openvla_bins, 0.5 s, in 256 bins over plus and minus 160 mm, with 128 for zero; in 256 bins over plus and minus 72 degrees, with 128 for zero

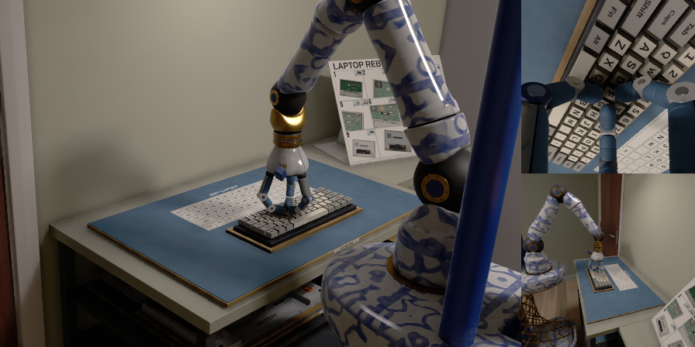R 56 81 1439, 0 95 31, -75 -21 62, 15, tips 0 -14 133, 13 8 133, -14 8 133. Base. Camera 635, 6 -93 -36

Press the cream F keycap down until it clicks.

127 137 132 131 127 132 0 128 135 128 122 124 128 133 125 128 128 128 128
